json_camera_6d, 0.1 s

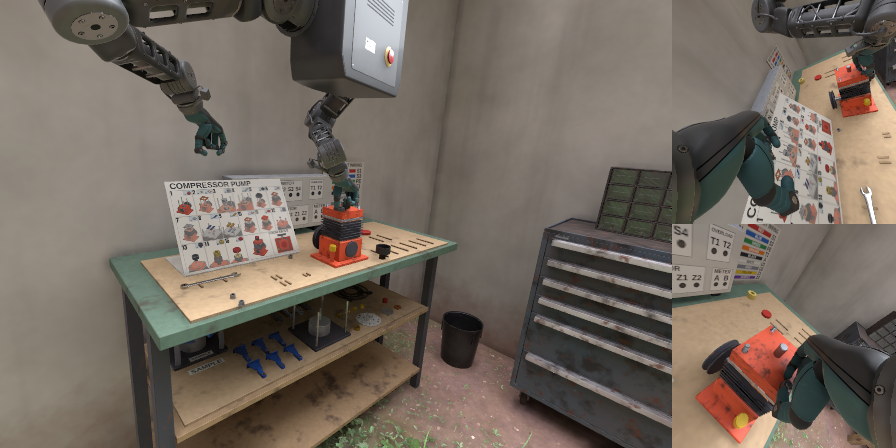R 23 -41 1125, -7 97 24, 58 -16 80, 7, tips 18 31 106, 18 62 108, 6 43 74, -10 40 66. L -362 -195 956, -6 97 24, -30 21 -93, 30, tips 15 -16 107, 16 -78 108, 6 -44 74, -10 -40 66. Base. Camera 425, 6 -97 -24
{"right": {"position": [0.023, -0.041, 1.125], "rotation": [-0.814, -0.192, 0.548, 0.577, -0.160, 0.801], "gripper": 0.007, "thumb": [0.018, 0.031, 0.106], "index": [0.018, 0.062, 0.108], "middle": [0.006, 0.043, 0.074], "ring": [-0.010, 0.040, 0.066]}, "left": {"position": [-0.362, -0.195, 0.956], "rotation": [0.953, 0.125, -0.276, -0.297, 0.209, -0.932], "gripper": 0.030, "thumb": [0.015, -0.016, 0.107], "index": [0.016, -0.078, 0.108], "middle": [0.006, -0.044, 0.074], "ring": [-0.010, -0.040, 0.066]}, "base": [0.000, 0.000, 0.000]}

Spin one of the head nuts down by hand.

{"right": {"position": [0.025, -0.040, 1.124], "rotation": [-0.838, -0.186, 0.513, 0.541, -0.168, 0.824], "gripper": 0.006, "thumb": [0.018, 0.031, 0.107], "index": [0.018, 0.062, 0.107], "middle": [0.006, 0.044, 0.075], "ring": [-0.010, 0.040, 0.065]}, "left": {"position": [-0.362, -0.195, 0.956], "rotation": [0.953, 0.125, -0.276, -0.297, 0.210, -0.931], "gripper": 0.030, "thumb": [0.015, -0.016, 0.107], "index": [0.016, -0.078, 0.108], "middle": [0.006, -0.044, 0.074], "ring": [-0.010, -0.040, 0.065]}, "base": [0.000, 0.000, 0.000]}
